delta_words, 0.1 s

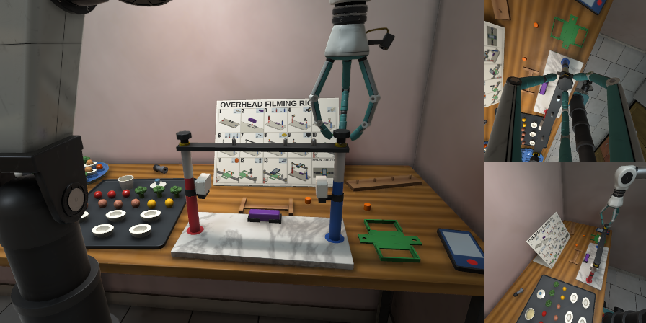R 195 180 618, 0 100 0, -34 0 -94, 40, tips 0 -27 199, 23 13 199, -23 13 199. Base. Camera 1253, -2 35 93, 100 5 0

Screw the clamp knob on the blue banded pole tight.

R right 0 ccw 33 open 1t500501500i500500500m500500500 B500500500
